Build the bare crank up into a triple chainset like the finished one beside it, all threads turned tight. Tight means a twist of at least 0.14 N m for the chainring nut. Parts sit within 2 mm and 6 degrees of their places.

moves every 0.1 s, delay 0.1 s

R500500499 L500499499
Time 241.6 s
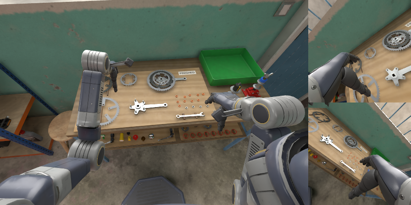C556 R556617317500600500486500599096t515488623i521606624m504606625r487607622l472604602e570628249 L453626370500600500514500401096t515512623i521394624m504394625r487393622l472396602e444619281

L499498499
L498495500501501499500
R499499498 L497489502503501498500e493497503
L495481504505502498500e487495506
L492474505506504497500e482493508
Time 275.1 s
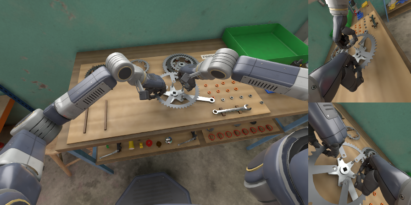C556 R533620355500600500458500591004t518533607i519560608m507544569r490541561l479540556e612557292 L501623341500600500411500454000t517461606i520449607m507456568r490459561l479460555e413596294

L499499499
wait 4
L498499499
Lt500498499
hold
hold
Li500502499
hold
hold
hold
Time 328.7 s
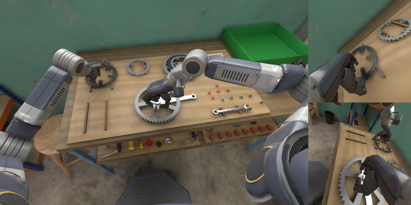C556 R503621329500598481405506530015t517526606i518567607m506543574r490541565l479539559e601563306 L433626369500600500513500401035t515488611i515418612m506456574r490459566l479461560e397599278

R546495518502508500500e525501470
R550498520502509500500e525501467
R551500520503509500500e521501468
R551500520503509499500
R551499521502509499500
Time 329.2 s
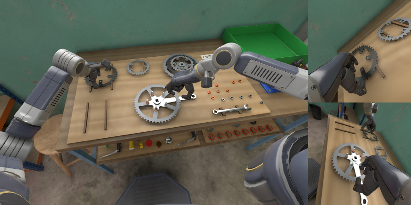C556 R527618340497599485411504545015t517526606i518567607m506543574r490540566l479539560e614562290 L433626369500600500513500401035t515488611i515418612m506456574r490459566l479461560e397599279

R550499520502509499500e510503477
R550500520503509499500e507501481
R551500520503509499500e506501483
R550500520502509499500
R550499520502509498500
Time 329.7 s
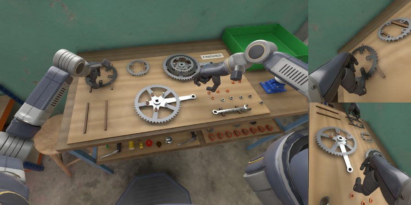C556 R555618351496599491420503560015t517526606i518567607m506543574r490540566l479539560e619564276 L433626369500600500513500401035t515488611i515418612m506456574r490459566l479461560e397599278

R550499520503509498500e502501493
R550499520503509499500e501500497
R550499520503509499500e500501500
R550500520502509498500e498503505
R550501520502509498500e497503509
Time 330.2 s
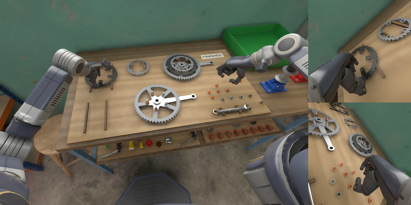C556 R584618363497600496432501573015t517526606i518567607m506543574r490540566l479539560e620565272 L433626369500600500513500401035t515488611i515418612m506456574r490459566l479461560e397599279

R544506518502508498500e497502509
R536512515502507498500
R525516510502506498500
R513517505502505499500
R505514502
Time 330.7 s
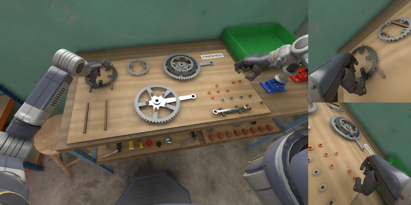C556 R606623372499600499443501582015t517526606i518567607m506543574r490540566l479539560e619569276 L433626369500600500513500401035t515488611i515418612m506456574r490459566l479461560e397599278

R501508500501501499500
R499504499501501499500
hold
hold
hold
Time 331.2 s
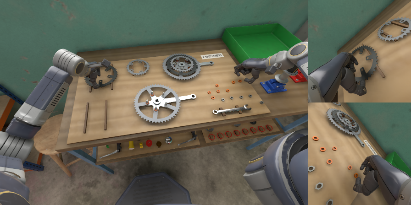C556 R608628373500600500446500584015t517526606i518567607m506543574r490540566l479539560e618572276 L433626369500600500513500401035t515488611i515418612m506456574r490459566l479461560e397599278

hold
hold
R498498499
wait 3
R499504498500495500500
R499508497500491500500
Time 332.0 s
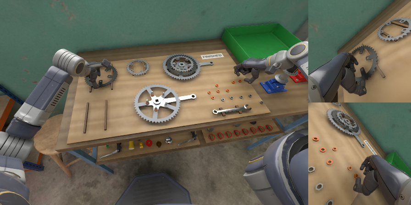C556 R607628373500600500446500584015t517526606i518567607m506543574r490540566l479539560e618572276 L433626369500600500513500401035t515488611i515418612m506456574r490459566l479461560e397599278

R499509498
R499508499500498500500
R499507499
R499504499e499500503
Re500497502
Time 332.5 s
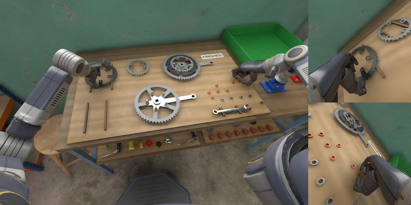C556 R607633372500600500439500579015t517526606i518567607m506543574r490540566l479539560e617575277 L433626369500600500513500401035t515488611i515418612m506456574r490459566l479461560e397599278

hold
hold
Rt500504500i500496500
Rt500505500
Ri500496500
